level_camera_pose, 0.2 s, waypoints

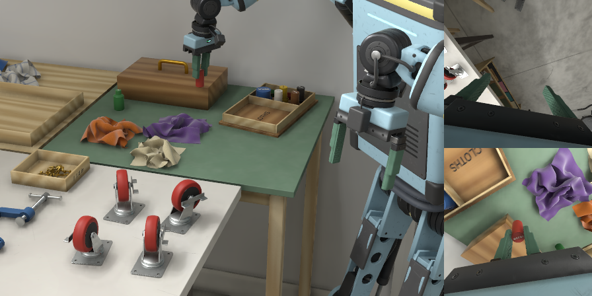R -59 759 2039, -8 100 5, -67 -2 -74, 23. L 244 593 1127, -12 99 -8, 62 1 -78, 110. Base. Camera 1748, 0 44 90, 100 -1 0
R485690760492600505433498426023 L561648532488599492562501422110 B500500500

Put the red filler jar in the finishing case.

R498690761494600505426499432015
